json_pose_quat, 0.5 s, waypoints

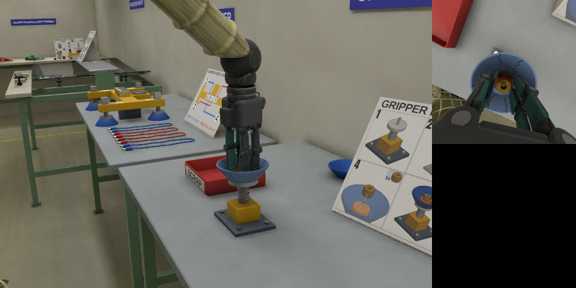R 782 -109 148, 1 1 -100, 44 -90 0, 35. Camera 585 -1044 458, 14 95 -27, 99 -15 -3
{"arm": {"position": [0.782, -0.109, 0.148], "rotation": [0.002, -0.974, -0.227, -0.004], "gripper": 0.035}}

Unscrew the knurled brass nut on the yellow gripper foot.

{"arm": {"position": [0.782, -0.108, 0.148], "rotation": [0.006, -0.948, 0.318, -0.002]}}
